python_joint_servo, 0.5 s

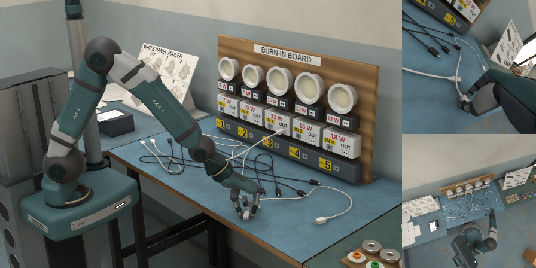R joints -38 20 123 -1 -2, 450 327 15, 2 -1 -100, 76 64 1, 4, tips 18 34 125, 15 61 126, 7 45 66. Torso joints 473. Base. Camera 1320 -673 802, -67 64 -38, 71 70 -5
arm.servo_j([-0.670, 0.347, 2.150, -0.011, -0.038])
arm.gripper.move(0.004)
arm.move_thumb(0.018, 0.034, 0.125)
arm.move_index(0.015, 0.061, 0.126)
arm.move_middle(0.007, 0.045, 0.066)
torso.move(0.473)
base.move(0.000, 0.000, 0.000)

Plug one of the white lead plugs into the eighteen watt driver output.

arm.servo_j([-0.673, 0.347, 2.149, -0.014, -0.227])
arm.gripper.move(0.000)
arm.move_thumb(0.016, 0.044, 0.122)
arm.move_index(0.017, 0.051, 0.122)
arm.move_middle(0.007, 0.045, 0.063)
base.move(0.000, 0.000, -0.001)
